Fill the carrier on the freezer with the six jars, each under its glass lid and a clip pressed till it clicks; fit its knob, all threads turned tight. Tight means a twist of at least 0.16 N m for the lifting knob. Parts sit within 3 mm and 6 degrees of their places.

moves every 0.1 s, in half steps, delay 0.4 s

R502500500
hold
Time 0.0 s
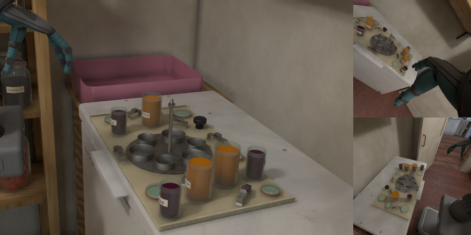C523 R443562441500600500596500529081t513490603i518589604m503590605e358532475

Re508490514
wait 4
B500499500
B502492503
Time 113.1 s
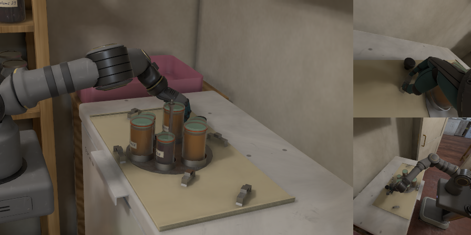C523 R511633560513594532593500463014t512520604i513557605m505537556e470571477

hold
R500492498
R500478498
R502456496
R502430490
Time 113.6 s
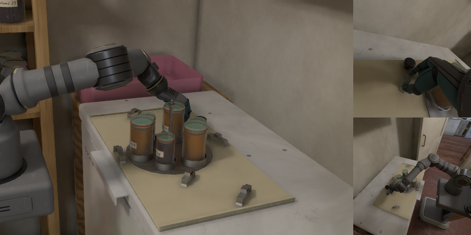C523 R511633560512594532593500463014t513520604i514557605m505537556e470571477

R506406480
R510390464
R516386446
R522394426
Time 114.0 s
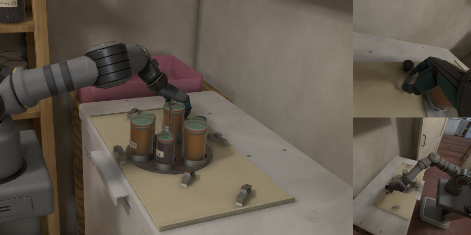C523 R511629560512594532593500463014t513520604i514557605m505537556e470570476

R529410408500498500500i500495499e489462412
R531432392t501507499i500494499
R533460386t501508499i500493499m500500499
R531490386t502509498i501492498m500500498
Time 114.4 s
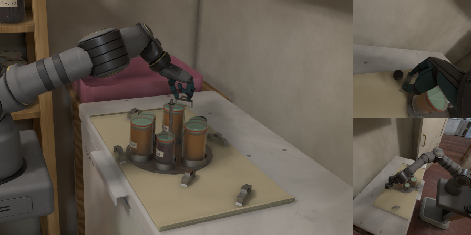C523 R513612554513594532593500463014t513520604i514557605m505537556e469562471

R527516402t502510498i501491498
R520534426t501511497i501490497m500501498
R514540454e498516462
R508536478t501510498i501492498e504518482
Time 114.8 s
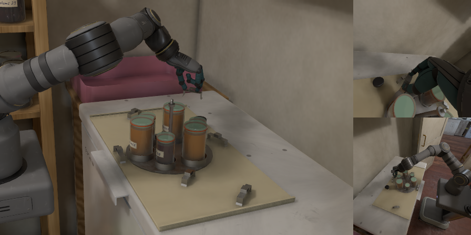C523 R518601537512594532593500464014t513520605i513557605m505537556e466556455

R506526490t501507499i500496499
R504518496t501505499i500497499m500499501
R504510496m500499502
hold
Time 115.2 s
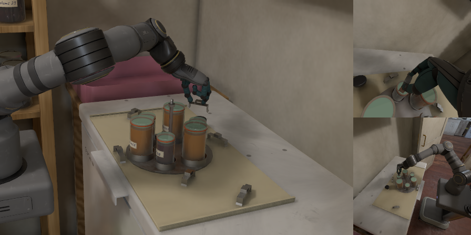C523 R521606525512594532593500464014t512520604i513556605m505538553e464557444

Rm500500502
hold
hold
R498508500
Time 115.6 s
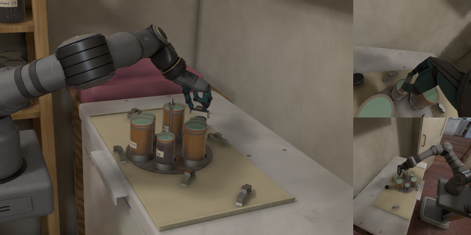C523 R522609524512594532593500464014t513520605i513556605m505537554e465559443

R496516502
R494526502
R496528502
R498526500
R500522500
R500520500
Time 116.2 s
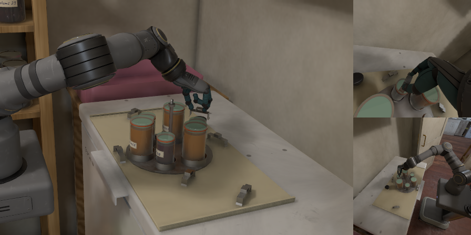C523 R521610524512594532593500464014t513520605i513557605m505537556e465559443

R500520500
R500520500
R500524498t500507499i501495500
R500526500t500508498i501494499m500500499
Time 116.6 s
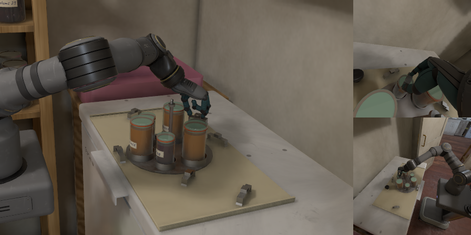C523 R521615525512594532593500464014t513520605i513557605m505537556e466560443

R500526500t500509498i501493499
R500526500t499511498i500493499m500500498
Rt499512497i500492498
R502518500t499513497i500491498m500501498
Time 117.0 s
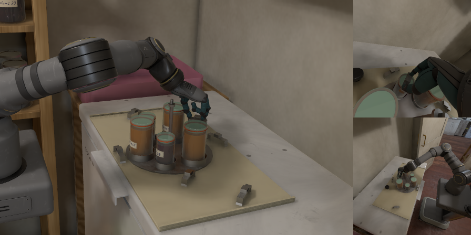C523 R521616525513594532593499464015t514520605i513556604m505537556e466561443

R502510500
R502504500
R500500500
R500500500
hold
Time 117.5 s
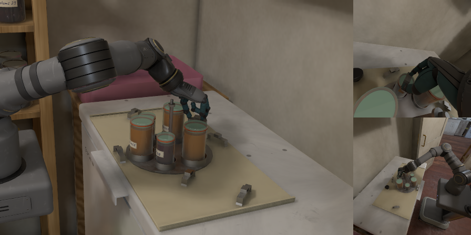C523 R521616524514594532593499464015t514519605i514556604m505537554e466561443

hold
hold
R500500500t501509498i501494499m500499502
R500498500t500502499i500501500m500498506
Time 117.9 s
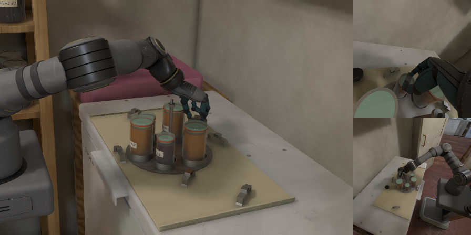C523 R521616524513594532593500464015t513520604i513556605m505538553e466560443

Rt501498500i500505501m500500506
R502496500m500498505
R502494500t501497500i500505500m500500502
R504484500498502500500t500498500m500500502
R508474504498506500500i500501500m500501503
R524472516496516502500
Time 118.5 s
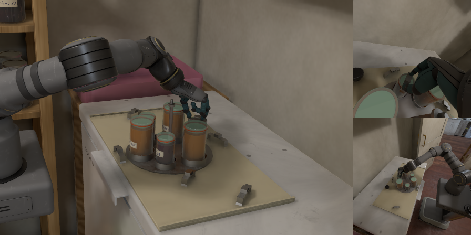C523 R521616525512594532593500464015t512520604i513558605m505537557e466560443

R542478528494526502500i500499500m500500502
R562490542492536504500
R572502550492540504500
R566518548492542506500
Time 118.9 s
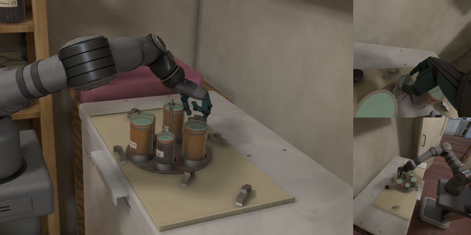C523 R521614525513594531593500463019t513517604i513562605m505537560e465559444

R552536542492538504500
R534552528494532504500
R518560516494526502500
R510554504
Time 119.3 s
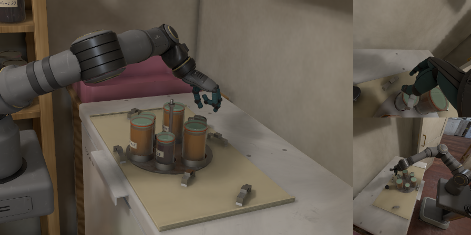C523 R530612530515596525585500447019t513517604i513561605m505537562e469561458

R504540496
R504524494
R502514494
R502508496
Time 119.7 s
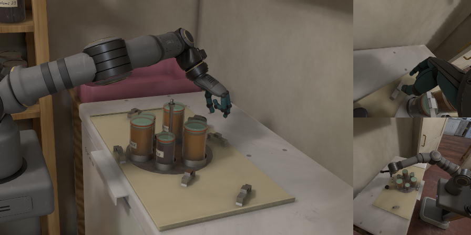C523 R537619536516597518573501432019t513517604i513561605m505537562e470568475

hold
hold
hold
R498514500
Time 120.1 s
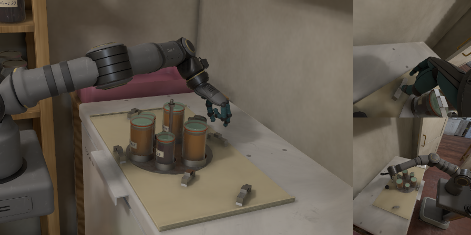C523 R538624536517597517571500429019t513517604i513561605m505537562e470571477

R498528502
R498540502
R498540502
R498534500
